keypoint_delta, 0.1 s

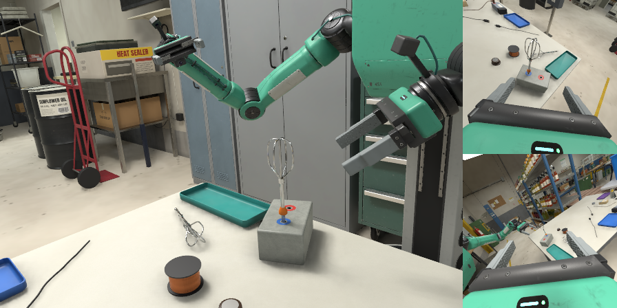R -135 -3 966, 30 7 -95, -92 27 -27, 110. L 168 169 522, -80 57 20, 20 -6 98, 103. Camera 329, -3 29 96, 100 9 0

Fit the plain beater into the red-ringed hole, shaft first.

R500500500500500500500500500 L531531491499471522471464519
